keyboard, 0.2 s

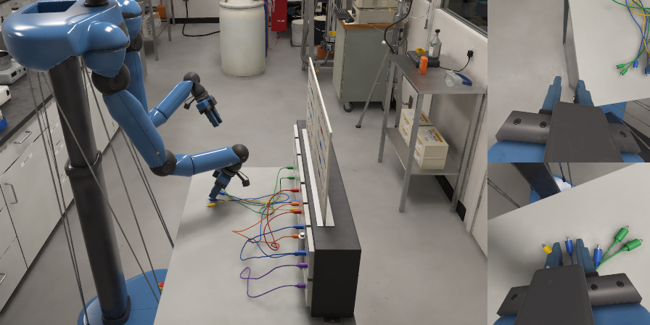R -151 1055 1631, -50 86 9, 19 0 98, 28. L -146 892 1975, 47 87 -16, -33 1 -94, 28. Base. Camera 1094, -1 49 87, 100 3 0

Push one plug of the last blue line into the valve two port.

R> f15
